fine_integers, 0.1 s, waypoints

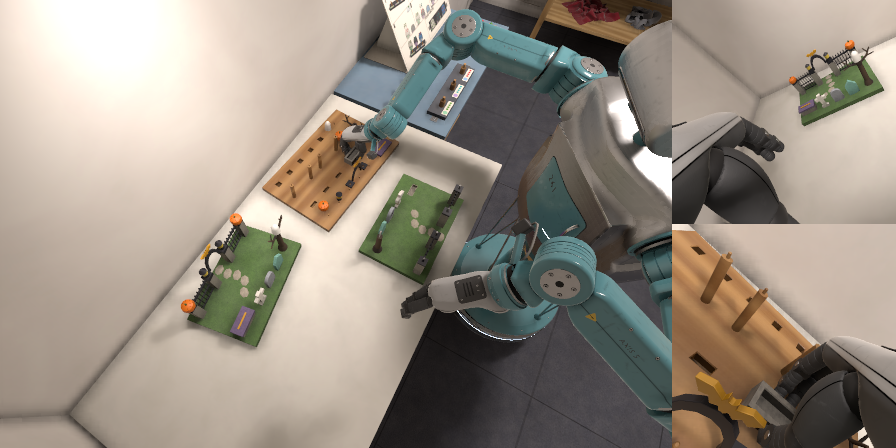R 630 -311 35, 0 0 -100, 75 -66 0, 25, tips 15 26 124, 21 65 126, 4 66 125. L 548 257 323, 0 0 -100, -100 0 0, 96, tips 15 12 123, 21 -106 124, 4 -106 125. Base. Camera 729 392 941, -2 -45 -89, -100 9 -2
63018,-31112,3508,28552,13003,-27,2477,1488,2611,12438,2120,6540,12553,401,6636,12522,54759,25654,32263,22217,-22212,0,9600,1521,1200,12309,2116,-10567,12423,410,-10621,12529,0,0,0

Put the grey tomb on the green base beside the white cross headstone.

63028,-31067,6324,28605,13187,-24,1122,1690,4610,11871,2044,5158,12146,417,6121,12351,54759,25654,32263,22217,-22212,1,9600,1521,1200,12309,2116,-10567,12424,410,-10621,12529,1,-1,2
